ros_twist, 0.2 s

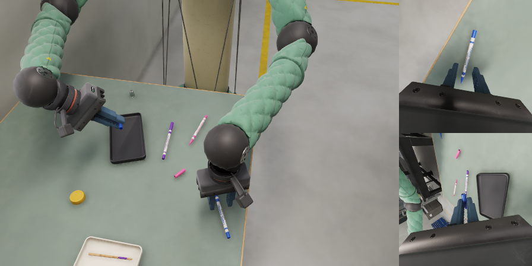R 923 43 131, -40 59 -70, 38 -59 -71, 9. L 1018 347 30, 0 0 -100, 49 -87 0, 34. Camera 1424 411 702, -66 -19 -72, -28 96 0

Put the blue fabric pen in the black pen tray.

right_twist: {linear: {x: 0.000, y: 0.000, z: 0.000}, angular: {x: 0.00, y: 0.00, z: 0.00}}
right_gripper: {position: 0.000}
left_twist: {linear: {x: 0.002, y: 0.004, z: -0.046}, angular: {x: 0.00, y: 0.00, z: 0.00}}
left_gripper: {position: 0.018}
